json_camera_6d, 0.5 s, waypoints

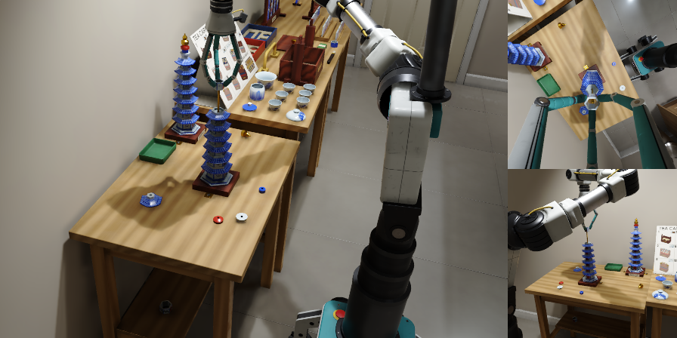R -99 -249 1487, -6 84 54, 24 54 -81, 23, tips 0 -18 199, 15 9 199, -16 8 199. Base. Camera 979, 6 -83 -55
{"arm": {"position": [-0.099, -0.249, 1.487], "rotation": [0.968, -0.081, 0.236, 0.242, 0.542, -0.805], "gripper": 0.023, "thumb": [0.000, -0.018, 0.199], "index": [0.015, 0.009, 0.199], "middle": [-0.016, 0.008, 0.199]}, "base": [0.000, 0.000, 0.000]}

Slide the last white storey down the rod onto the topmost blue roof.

{"arm": {"position": [-0.103, -0.187, 1.527], "rotation": [0.969, -0.081, 0.235, 0.241, 0.541, -0.806], "gripper": 0.008, "thumb": [0.000, -0.009, 0.196], "index": [0.002, 0.002, 0.194], "middle": [-0.003, 0.001, 0.194]}, "base": [0.000, 0.000, 0.000]}
